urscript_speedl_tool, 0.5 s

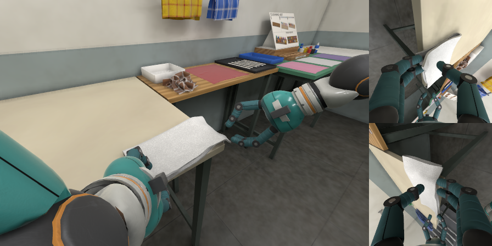R 132 238 313, -67 69 29, 41 67 -62, 24, tips 0 -21 145, 12 20 147, -12 20 147. L -63 244 176, -2 70 72, -43 -66 62, 26, tips 0 21 146, 12 -24 147, -12 -20 147. Base. Head -34 34. Camera 1060, 0 57 82, 100 0 0

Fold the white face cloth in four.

speedl(in_tool([-0.009, 0.025, -0.039, -0.04, -0.01, 0.01]), a=5) # right
rq_move(203) # right
set_thumb([0.000, -0.002, 0.000]) # right
set_index([0.000, 0.002, 0.000]) # right
set_middle([0.000, 0.000, 0.000]) # right
speedl(in_tool([-0.007, -0.027, -0.039, 0.04, 0.01, -0.01]), a=5) # left
rq_move(204) # left
set_thumb([0.000, 0.000, 0.000]) # left
set_index([0.000, 0.006, 0.000]) # left
set_middle([0.000, 0.000, 0.000]) # left
set_base([0.000, 0.000, 0.000])
set_head([0.00, 0.00])
